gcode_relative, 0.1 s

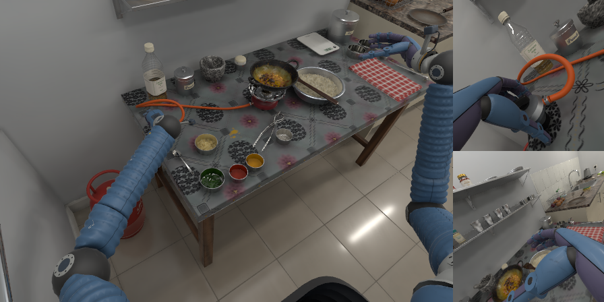R 597 -636 1197, 85 39 -35, 41 -91 -1, 116, tips 15 -27 139, 23 111 142, 6 111 142, -11 112 137. L 972 -53 800, 32 -7 -94, -95 -6 -32, 75, tips 14 1 145, 23 -90 142, 6 -89 142, -10 -83 138. Camera 188 191 1633, 51 -38 -77, -55 -83 5

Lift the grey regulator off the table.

T2 G91 G1 X0.3 Y0.5 Z-0.2 A0.0 B0.0 C0.0 S75.7
T2 M100 (thumb) 0.0 1.8 -0.3
T2 M100 (index) 0.1 -1.9 0.0
T2 M100 (middle) 0.0 -1.5 0.0
T2 M100 (ring) -0.1 -1.9 0.0
